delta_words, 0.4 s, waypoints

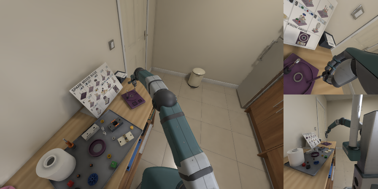R -63 632 747, 5 99 9, -41 -6 91, 9, tips 15 34 124, 24 59 125, 6 58 125. Base. Camera 780, 0 71 70, 100 0 0

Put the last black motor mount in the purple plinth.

R down 9 tipaway 0 close 9t500509497i500495498m501495498 B500500500
